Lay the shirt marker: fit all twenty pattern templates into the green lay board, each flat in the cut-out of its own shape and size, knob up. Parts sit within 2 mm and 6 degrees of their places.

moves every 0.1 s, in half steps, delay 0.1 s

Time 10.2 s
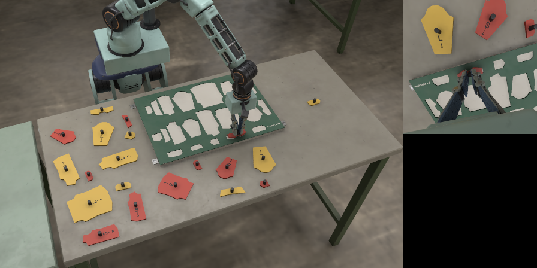C549 R538793511500600499406500466011e483671556

R497504503
R497506503
R497508503
R499508503501502502500
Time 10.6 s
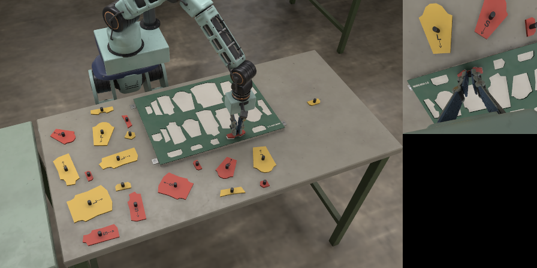C549 R538794511500600499406500466011e483670556

R500508500
R500510500500500500500
hold
hold
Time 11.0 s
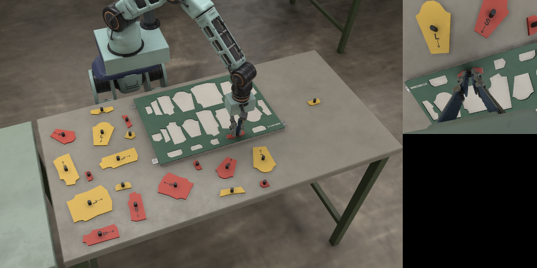C549 R538796512500600499406500466011e484672555

hold
R500502500500500500510
hold
hold
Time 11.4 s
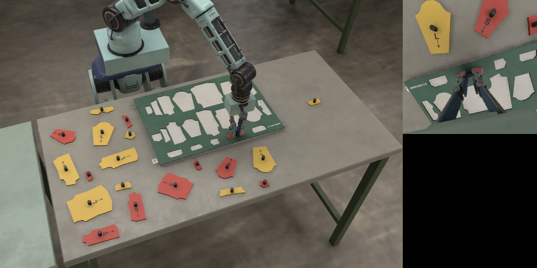C549 R538796512500600499406500466018e484672555

hold
R499488498
R499470498
R493464473500498500500
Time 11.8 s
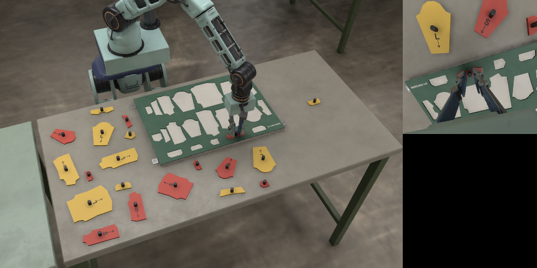C549 R538794511500600499406500466021e484671555

R483472432500494500500
R475484399500492500509
R471494385500492500500
R471502387500492500500
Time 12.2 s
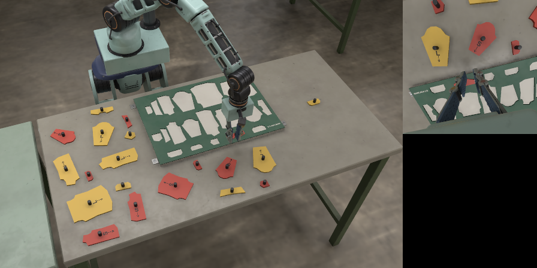C549 R533789496500600499407500462025e480672550

R474510401500492500500
R482514424
R486516448497496499500
R493514473
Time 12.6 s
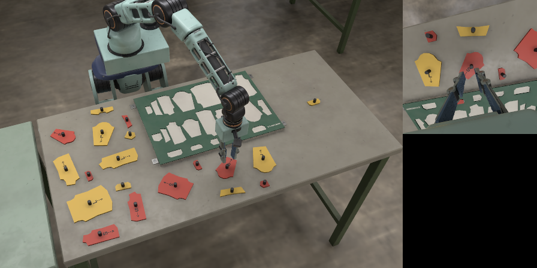C549 R528791476500600500409500458030e478682538

hold
R501502497
hold
hold
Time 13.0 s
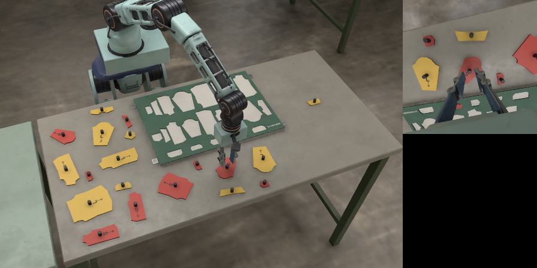C549 R527792474500600499410500457030e477685536

R501510502
R503520501
R502526499
R502524499
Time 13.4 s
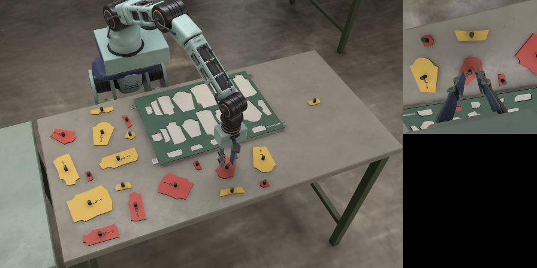C549 R528795474500600499410500457030e478686536

R500518500
R500512500500500500470
hold
hold
